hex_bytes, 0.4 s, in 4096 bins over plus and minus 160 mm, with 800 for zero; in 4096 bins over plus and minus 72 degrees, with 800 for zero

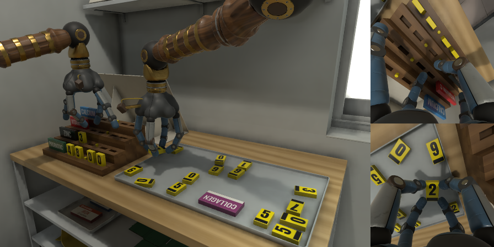R -90 303 773, -2 100 4, 24 -3 97, 44, tips 0 -32 178, 32 1 178, 0 32 178, -31 -1 178. L -338 241 874, 2 100 2, -49 2 -87, 29, tips 0 19 178, 122 0 174, 1 -30 183, -122 0 173. Base. Camera 377, -1 28 96, 100 2 0

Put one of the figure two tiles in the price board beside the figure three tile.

7377DB71B7BE8A1B8CD9E800800800800800800800800800800800800C8B6E5701711A30647E5C8008008008A18007808008247F775C800787800800800
